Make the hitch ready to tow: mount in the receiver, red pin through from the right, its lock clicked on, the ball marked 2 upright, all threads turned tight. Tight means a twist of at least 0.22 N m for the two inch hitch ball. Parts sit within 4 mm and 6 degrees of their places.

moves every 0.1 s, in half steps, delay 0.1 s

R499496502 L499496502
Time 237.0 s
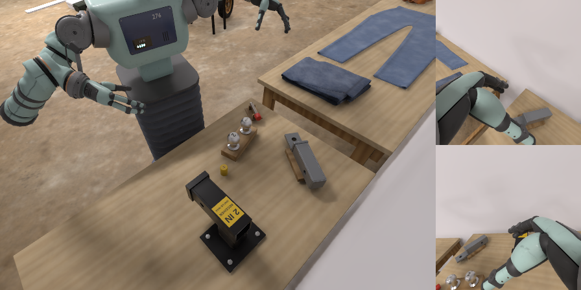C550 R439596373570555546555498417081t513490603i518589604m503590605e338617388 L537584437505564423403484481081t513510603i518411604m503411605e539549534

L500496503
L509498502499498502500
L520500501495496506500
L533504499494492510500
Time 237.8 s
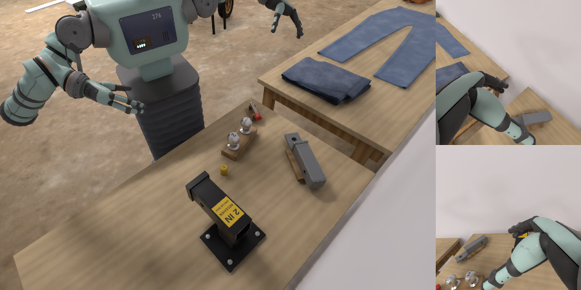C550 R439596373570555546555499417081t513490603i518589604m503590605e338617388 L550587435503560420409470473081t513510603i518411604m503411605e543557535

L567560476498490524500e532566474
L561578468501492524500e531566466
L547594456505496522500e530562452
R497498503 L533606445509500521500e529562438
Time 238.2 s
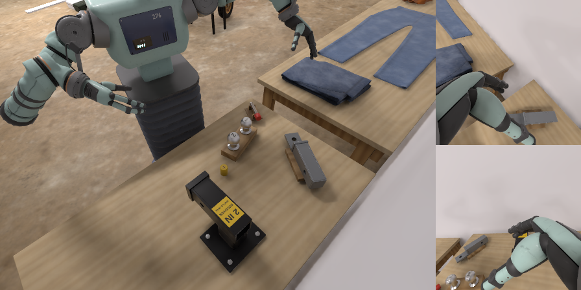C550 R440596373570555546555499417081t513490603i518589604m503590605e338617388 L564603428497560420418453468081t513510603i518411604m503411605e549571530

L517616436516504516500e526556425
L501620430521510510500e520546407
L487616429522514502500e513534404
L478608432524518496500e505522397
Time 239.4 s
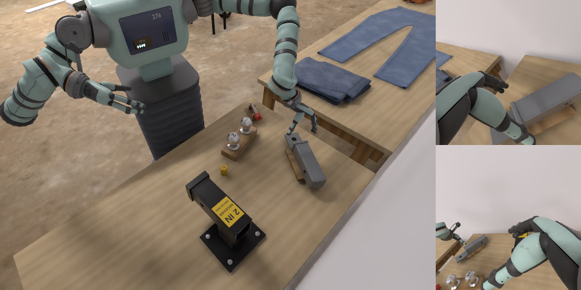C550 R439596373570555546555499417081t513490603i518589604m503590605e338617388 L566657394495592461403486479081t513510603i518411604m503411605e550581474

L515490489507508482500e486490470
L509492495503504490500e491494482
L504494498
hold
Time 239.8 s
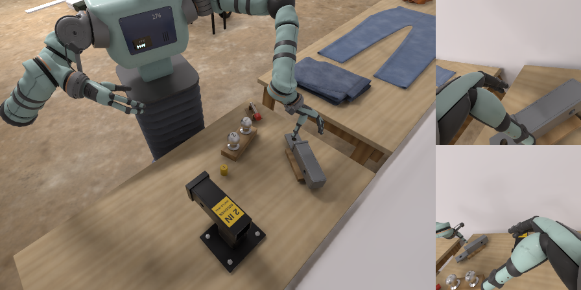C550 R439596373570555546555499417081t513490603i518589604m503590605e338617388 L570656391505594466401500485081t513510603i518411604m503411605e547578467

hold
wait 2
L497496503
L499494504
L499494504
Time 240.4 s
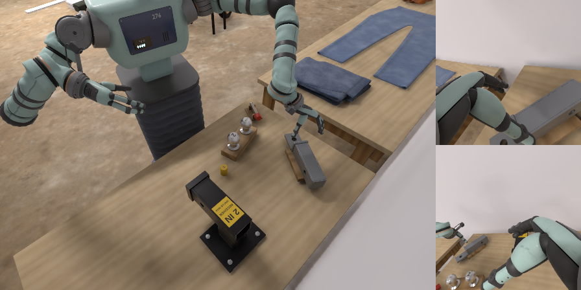C550 R439596373570555546555499417081t513490603i518589604m503590605e338617388 L570655391505594466401500485081t513510603i518411604m503411605e547578467

hold
hold
Rt500501501i500499501m500498500 L498522499t500499501i500501501m500502500
Rt500506502i500496501 L500546494501500498500t500495501i500505501m500505500
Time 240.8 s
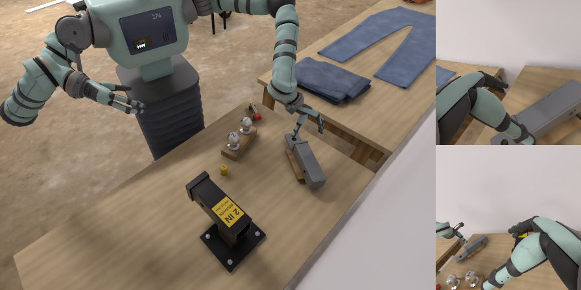C550 R439596373570555546555499417081t513490603i518589604m503590605e338617388 L570656391505594466401500485081t513510603i518411604m503411605e547578468

Rt500524504i499485504m500492501 L502560491t500496501i500505501
Rt500505501i500497500m500496500 L501566490t500493501i500504500m500505500
Ri500501499m500496500 L501560490i500500499m500505500
Rt500495498i501505498m500496500 L502548488t500495500i500498499m500505500
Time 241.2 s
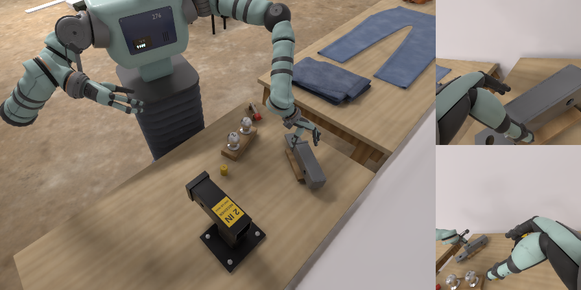C550 R439596373570555546555499417064t513504607i517577607m503584606e338617388 L570668389505594467401500485076t513506604i518419607m503416605e544587463

Ri500504498 L502538488t500496500i500497498m500505500
Ri500504498 L501530493t500496500i500497498m500505500
Ri500504498 L500516497t500496500i500495498m500505500
Rt500510501i500501500m500497500 Lt500496500i500492498m500505500
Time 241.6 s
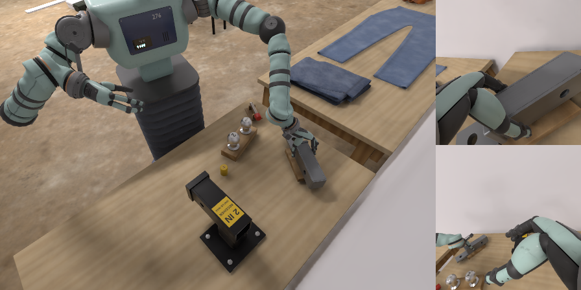C550 R439596373570555546555499417068t513499605i517579607m503580606e338617388 L571678386505594467401500485065t513499605i517421607m504423605e541595459

Rt501523500i500492501m500492499 Lt500496500m500505500
Rt500498499i500504498m500500499 Lt500496500m500505500
Rt500491499 Lt500496500m500505500
Ri500505498m500505500 Lt500496500m500505500
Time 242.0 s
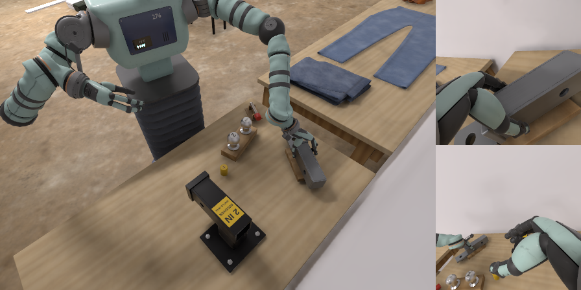C550 R439596373570555546555499417056t513509605i517577607m504576605e338617388 L571679386505594467401500485061t513494605i517414605m504429605e540596459

Lt500496500m500505500
Lt500496500m500499500
Lm500499500
Lt500492499i500506501m500504499
Lt502472494i500520504m500512498
Lt504456483i499533501m500519495
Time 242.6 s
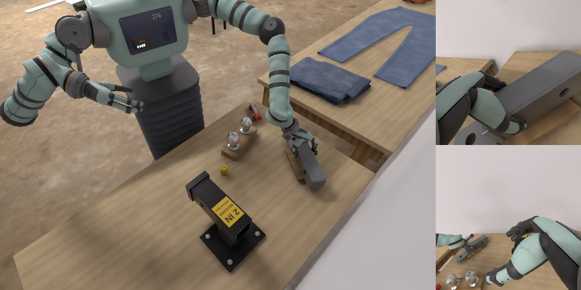C550 R439596373570555546555499417068t513499605i517580606m503580605e338617388 L571679386505594467401500485055t513490605i517415605m504430605e540596459

Lt505453479i499533499m500521494
Lt505452477i499529496m501523493
Lt506450476i500524496m501520494
Rt500502500i500499500m500498500 L499496502t506449475i500521496
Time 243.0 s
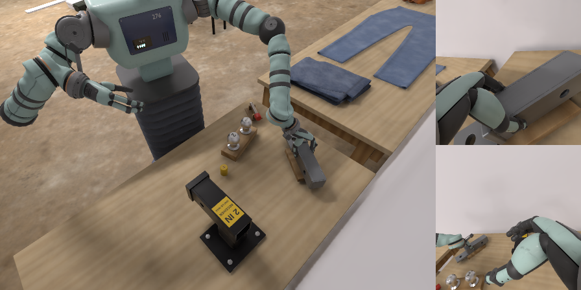C550 R439596373570555546555499417069t513499605i517580606m503580605e338617388 L571679386505594467401500485044t513489605i517432609m503433605e541596459

Rt500505500i500498500 L499484502m500521494
Rt501518500i500490501m500494500 L502472501t505452476m500523493
Rt500503500i500497500m500496500 L502460501
Rt500508500i500495500m500496500 L499450504i500526496m501523493
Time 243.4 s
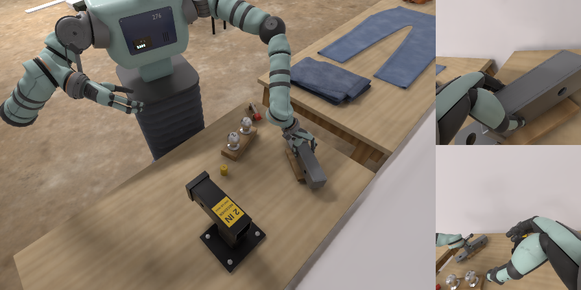C550 R440596373570555546555499417060t513505605i517577606m503577605e338617388 L571678386505594467401500485044t512486604i517430608m503430606e541595459

Rt501521496i500486498m500490499 L496438507
Rt500498499i500499499m500498500 L493442505
Rt499492500 L493462505
Rt499486501
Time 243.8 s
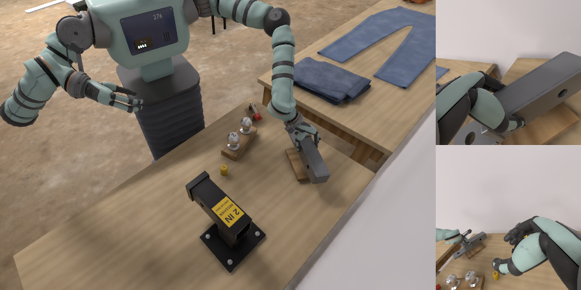C550 R440596373570555546555499417035t514520604i517566605m504569605e337617388 L571669386505594467401500485044t512486604i517430608m503430606e543589461

hold
hold
hold
hold
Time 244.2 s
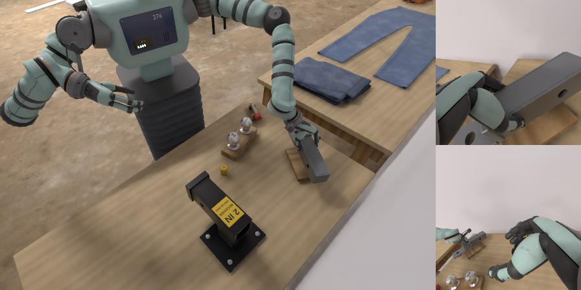C550 R440596373570555546555499417054t512506605i517573605m503573605e338617388 L571669386505594467401500485044t511486604i517430608m503430606e543588461

R492494506
R491494508 L496484505
R491494508
hold
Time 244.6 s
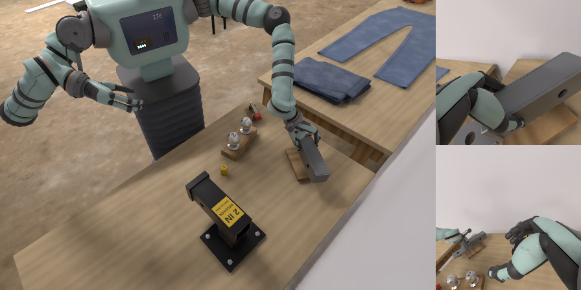C550 R439596374570555546555499417054t512506605i517573605m503573605e337617388 L571669386505594467401500485044t511486604i517430608m503430606e543588461

Lt508453476
hold
hold
B499502501
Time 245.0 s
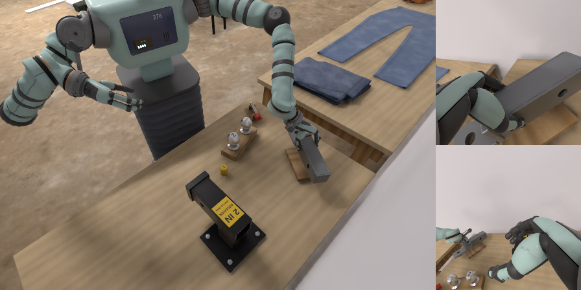C550 R439596374570555546555499417054t512506605i517573605m503573605e337617388 L571669386505594467401500485044t512486604i517430608m503430606e543588461

B497512504
B494526508
B490539511
B487548515
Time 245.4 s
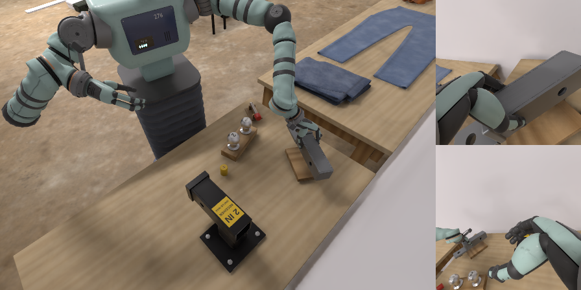C550 R442596376570554547556499417054t512506605i517573605m503573605e342617391 L574668390506594468401501484044t513486605i517430608m503430606e547588466

Lt505453477 B486553517
B486553516
B487548514
L487482494 B489539512
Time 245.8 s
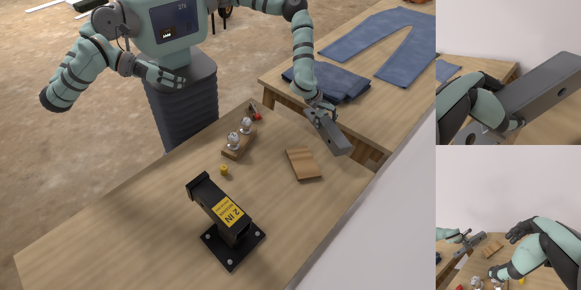C550 R467595397567555550560499420054t512506605i517573605m503573605e363617404 L598669417507594467402500479044t512486604i517430608m503430606e565588489

R481500489 B493525508
B497511504
hold
hold
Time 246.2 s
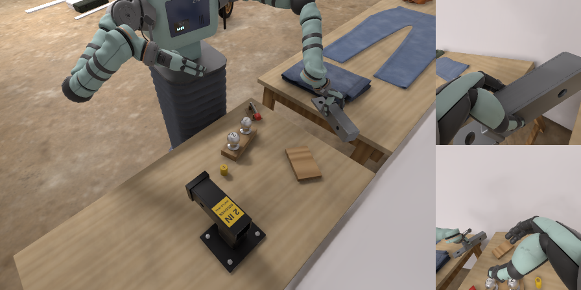C550 R478595407566555551562499422054t512506605i517573605m503573605e373617412 L608669430508594467403500476044t512486604i517430608m503430606e573588501

hold
hold
hold
hold
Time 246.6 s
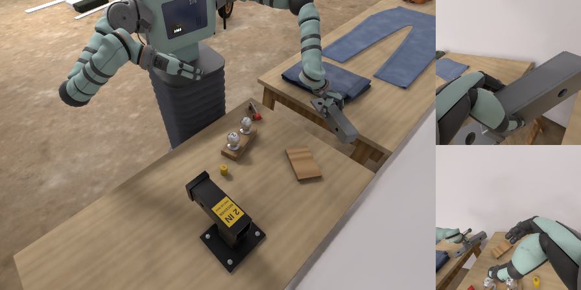C550 R476596404566554552562499422054t512506605i517573605m503573605e374617411 L607669428508594468403500476044t512486604i517430608m503430606e573588501

hold
hold
hold
R493470502500502500500t500505500i500494500m500495500 L493468502
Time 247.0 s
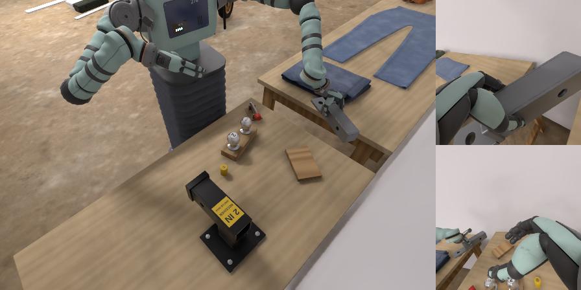C550 R477595406566555552562499422054t512506605i517573605m503573605e374617411 L608669429508594467403500476044t512486604i517430608m503430606e573588501

R498440509500504503500 L493448505
R507424516498510509500t500505500i500494500m500495500 L493428505
R515418523497520516500t500504500i500495500m500495500 L493418505
R518436525499526520500t500504500i500496500m500495500e544400456 L492410504
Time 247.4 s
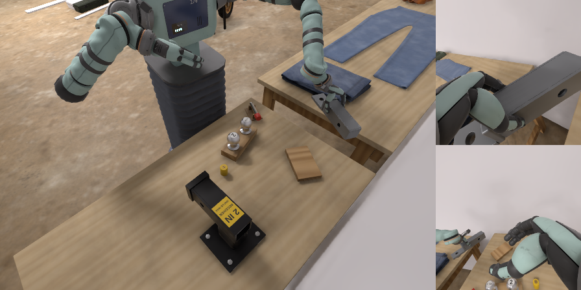C550 R477588406566556550560500420046t513510605i517568605m504569605e376607406 L607663429508594467403500476044t512486604i517430608m503430606e574583503

R519458527500528521500t500504500 L490410502
R521476528502528523500t500504500i500498500m500499500 L490410499
R519488527503528521500t501519496i500488498m500494499 L490410499
R519498527503528521500t500504500i500498500m500499500 L492412501
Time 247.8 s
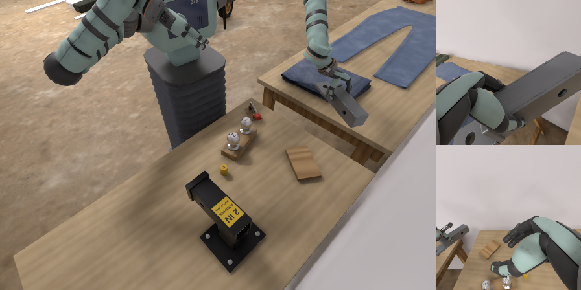C550 R484576411564568535540510409036t513515605i517563605m504563605e386585398 L606645428508594467403500476044t512486604i517430608m503430606e575572505

R521504528505528522500t500497500i500502500 L490414502
R522510526506528521500 L490426502
R522514526506528521500 L493444502
R524520528509528521500 L493464502
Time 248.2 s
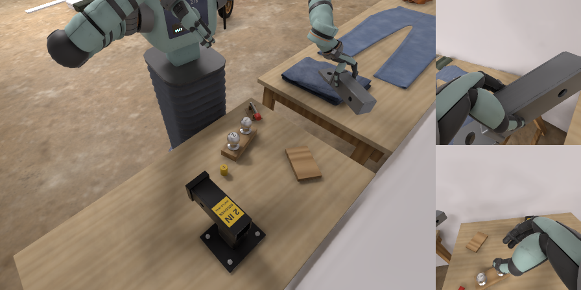C550 R489578415559576526520518404029t513519604i517561605m504562605e400571396 L605631428508594467403500476044t512486604i517430608m503430606e574564508

R525524526510528519500
R523528525512528520500
R522530526513528519500e567470514
R521534528514528517500e558468518
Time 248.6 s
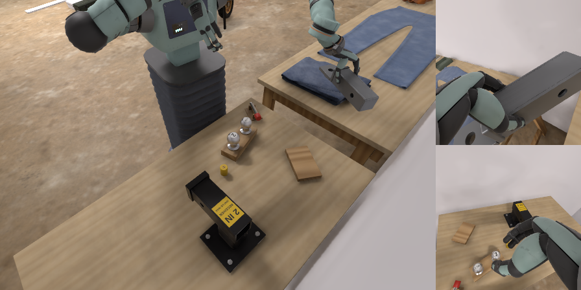C550 R496585421550585519491527404034t513516604i517562605m504562605e416562397 L605627428508594467403500476044t512486604i517430608m503430606e574562508

R521536525514528517500
R521542525516528516500
R522546526517528514500
R523550525517528514500e560516516
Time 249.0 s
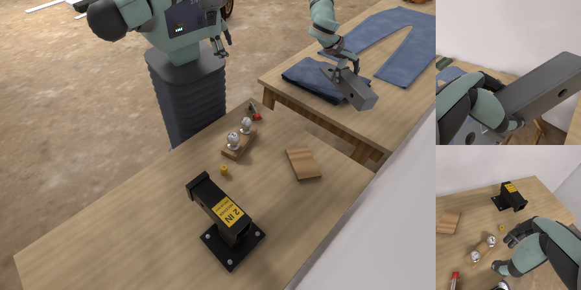C550 R502594426542589519466535413034t513516604i517562605m504562605e430558401 L605627428508594467403500476044t512486604i517430608m503430606e574562508

R523552525517528514500
R523556525518528513500
R522562526518528510500
R522566526519528508500
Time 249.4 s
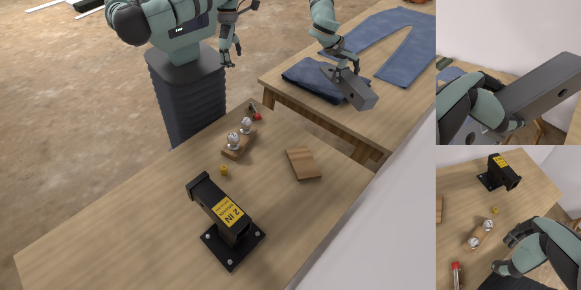C550 R508605431536590522446540425034t513516604i517562605m504562605e442564404 L605627428508594467403500476044t512486604i517430608m503430606e574562508

R523572525520528507500
R523580525522528505500 L495484503
R524586528522528505500e531590519
R522592526520524504500e523596522
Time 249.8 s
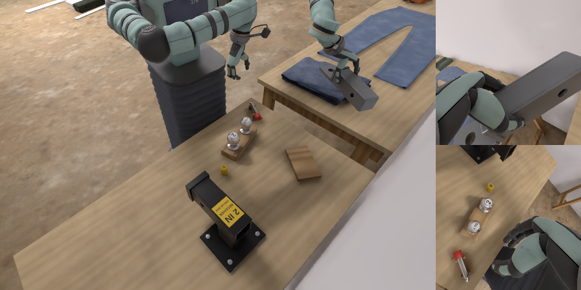C550 R515624437535589529427546449034t513516604i517562605m504562605e451579407 L605627428508594467403500476044t512486604i517430608m503430606e574562508

R521594525517522501500e518592525
R519596524514520502500e514584530
R516598521511516499500
R514598517508512499500e508560530
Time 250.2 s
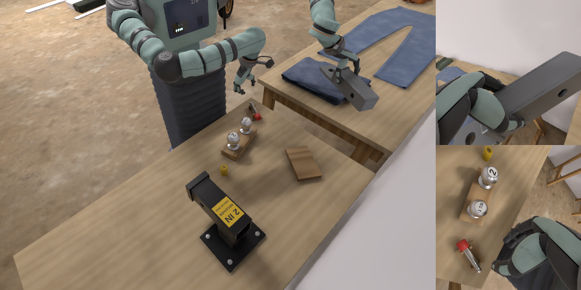C550 R522646443538586535418548470034t513516604i517562605m504562605e455599412 L605627428508594467403500476044t512486604i517430608m503430606e574562508

R511596515506510500500e512544529
R508580512504506498500e511530525
R504558508
R499530504
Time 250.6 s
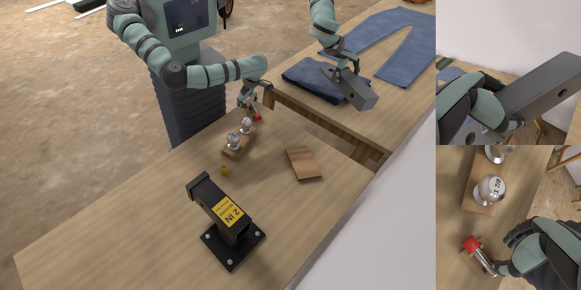C550 R526668446540584537416549479034t513516604i517562605m504562605e458610418 L605627428508594467403500476044t512486604i517430608m503430606e574562508

hold
hold
hold
hold
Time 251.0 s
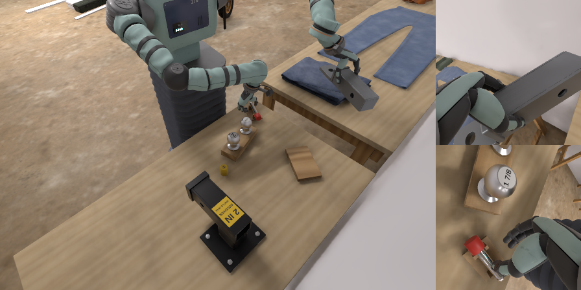C550 R526672447540584537416550479034t513516604i517562605m504562605e458612420 L605627428508594467403500476044t512486604i517430608m503430606e574562508

hold
hold
R496494499
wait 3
R502512510
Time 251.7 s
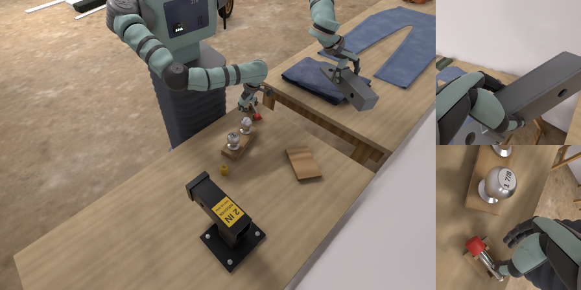C550 R526672446540584537416550479034t513516604i517562605m504562605e458612420 L605627428508594467403500476044t512486604i517430608m503430606e574562508

R509528518
R512532520498498499500
R512530520t500502500i500498500m500498500
R510526516t500505500i500496500m500495500
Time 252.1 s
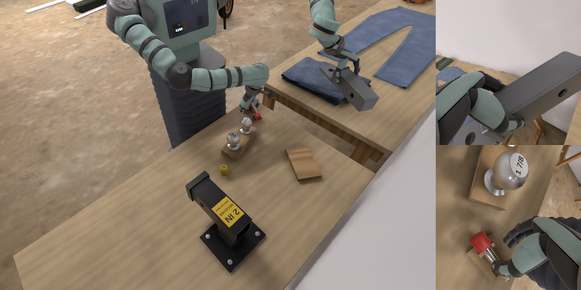C550 R529678449540584537416550478034t513516604i517562605m504562605e461614424 L605627428508594467403500476044t512486604i517430608m503430606e574562508

R507520511
R501510508t500504500i500497500m500495500
R496500505t500503500i500497500m500495500
Rt500503500i500497500m500495500
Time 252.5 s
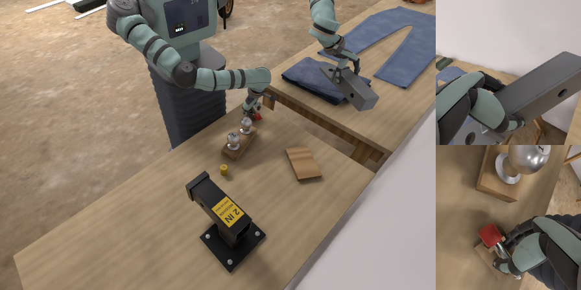C550 R532683451540584537416550478025t513520604i517559605m504557605e463616429 L605627428508594467403500476044t512486604i517430608m503430606e574562508

Rt500503500i500497500m500495500
Rt500503500i501497500m500495500
Rt500503500i501497500m500495500
Rt500504500i500497500m500495500
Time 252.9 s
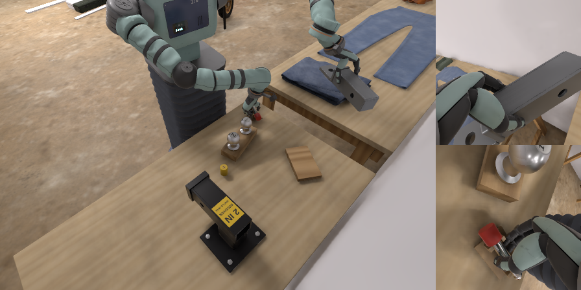C550 R532683451540584537416550478017t513523604i517555605m504551605e463616429 L605627428508594467403500476044t512486604i517430608m503430606e574562508

Ri500497500m500500499
Rt500499500i500497500m500501499
Ri500497501
Ri500497501
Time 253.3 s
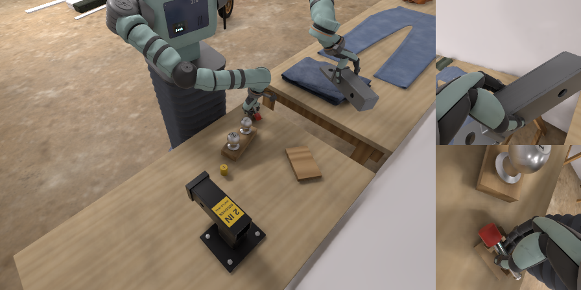C550 R532683451540584537416550478014t513524605i518551605m503551605e463616429 L605627428508594467403500476044t512486604i517430608m503430606e574562508

Ri500495500
Rt500504499i500497499
Rt500510498i499494497m500498499
Rt501511497i499494497m500497499
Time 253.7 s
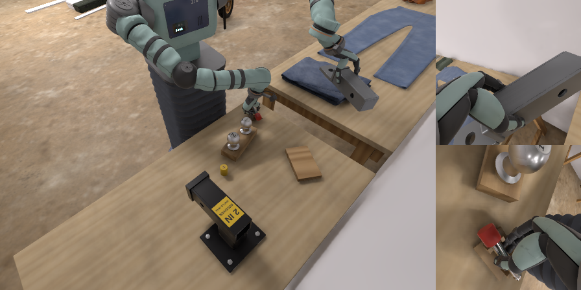C550 R532683451540584537416550478013t513524604i518549606m503551605e463616429 L605627428508594467403500476044t512486604i517430608m503430606e574562508

hold
Rt501511497i500492497m500497499
R493492502t501511497i500491497
R493476502
R494456500m500497499
